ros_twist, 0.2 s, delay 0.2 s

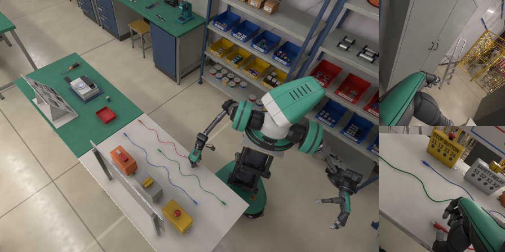R 237 -390 22, 2 15 -99, 96 -28 -2, 15, tips 17 26 107, 17 68 108, 6 44 75, -10 40 66, -21 39 60. L 477 290 491, 57 -72 -41, -76 -65 9, 96, tips 15 12 123, 21 -106 124, 4 -106 125, -13 -107 122, -28 -104 102. Base. Camera 1002 -229 1566, -56 -18 -81, -36 93 5

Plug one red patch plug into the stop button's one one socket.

right_twist: {linear: {x: 0.000, y: -0.015, z: -0.021}, angular: {x: 0.00, y: 0.00, z: -0.07}}
right_gripper: {position: 0.015}
right_thumb: {thumb_x: 0.000, thumb_y: 0.000, thumb_z: 0.000}
right_index: {index_x: 0.000, index_y: 0.000, index_z: 0.000}
right_middle: {middle_x: 0.000, middle_y: 0.000, middle_z: 0.000}
right_ring: {ring_x: 0.000, ring_y: 0.000, ring_z: 0.000}
right_little: {little_x: 0.000, little_y: 0.000, little_z: 0.000}
left_twist: {linear: {x: 0.000, y: 0.000, z: 0.000}, angular: {x: 0.00, y: 0.00, z: 0.00}}
left_gripper: {position: 0.096}
left_thumb: {thumb_x: 0.000, thumb_y: 0.000, thumb_z: 0.000}
left_index: {index_x: 0.000, index_y: 0.000, index_z: 0.000}
left_middle: {middle_x: 0.000, middle_y: 0.000, middle_z: 0.000}
left_ring: {ring_x: 0.000, ring_y: 0.000, ring_z: 0.000}
left_little: {little_x: 0.000, little_y: 0.000, little_z: 0.000}
cmd_vel: {linear: {x: 0.000, y: 0.000}, angular: {z: 0.00}}
